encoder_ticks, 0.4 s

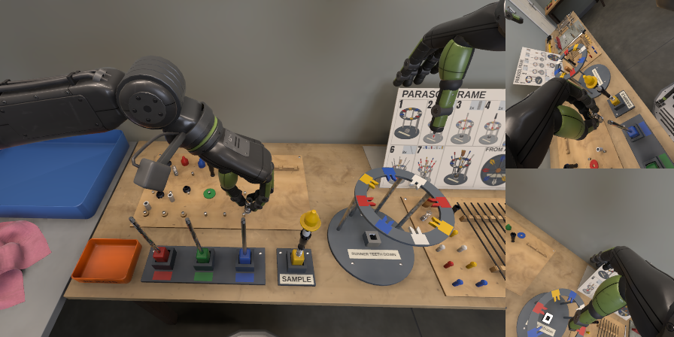R joints 107 63 -68 120 -96 98 -125, 423 -253 412, 0 0 -100, 100 0 0, 96, tips 15 -12 123, 21 106 124, 4 106 125, -13 107 122, -28 104 102. L joints 95 38 -84 122 103 -59 -8, 333 8 272, 0 0 -100, 2 100 0, 2, tips 15 -38 124, 24 -58 126, 6 -52 124, -10 -43 56, -22 -42 51. Torso joints 420. Base. Head 0 49. Camera 101 -1 620, 66 0 -75, 0 -100 0
3266,2762,1274,3409,957,3162,623,96,15,-12,123,21,106,124,4,106,125,-13,107,122,-28,104,102,3126,2485,1096,3439,3216,1376,1959,2,15,-38,124,24,-58,126,6,-52,124,-10,-43,56,-22,-42,51,420,0,0,2048,2047,2602

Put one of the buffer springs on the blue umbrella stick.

3266,2762,1274,3409,957,3162,623,96,15,-12,123,21,106,124,4,106,125,-13,107,122,-28,104,102,3124,2501,1097,3459,3214,1377,1964,0,17,-48,121,22,-49,123,6,-51,124,-10,-43,56,-21,-42,51,420,0,0,2048,2047,2602
